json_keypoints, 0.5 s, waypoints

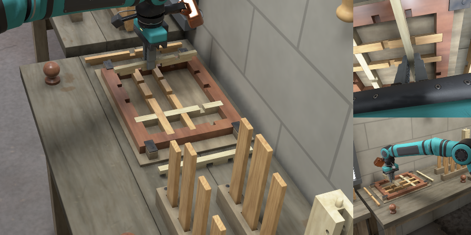R 996 46 794, 0 0 -100, 29 96 0, 11. Camera 139 -931 1662, 55 55 -63, 74 -67 5
{"arm": {"points": [996.3, 46.7, 914.2, 991.5, 31.4, 794.3, 1000.4, 61.0, 794.1]}}

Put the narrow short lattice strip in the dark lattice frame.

{"arm": {"points": [1009.4, 45.3, 903.1, 1005.7, 36.2, 783.1, 1013.0, 55.0, 783.1]}}
